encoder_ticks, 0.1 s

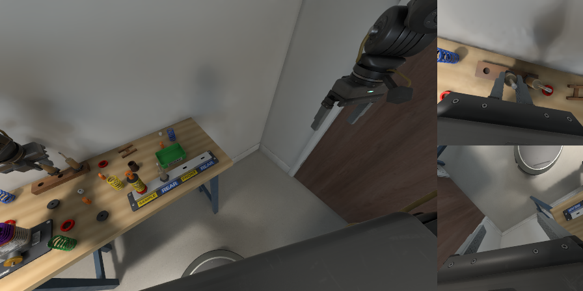R joints -10 137 18 126 -61 37 148, 375 -415 304, 0 0 -100, 0 100 0, 110. L joints 108 59 -122 87 -60 -8 -39, 596 546 103, 35 16 -92, 41 -91 0, 23. Torso joints 740. Base. Camera 127 -18 583, 64 -16 -75, -23 -97 0
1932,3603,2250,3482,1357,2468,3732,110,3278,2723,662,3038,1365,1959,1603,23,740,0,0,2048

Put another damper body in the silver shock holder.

1931,3603,2249,3482,1358,2467,3731,110,3337,2715,681,3071,1289,1973,1638,0,740,0,0,2048
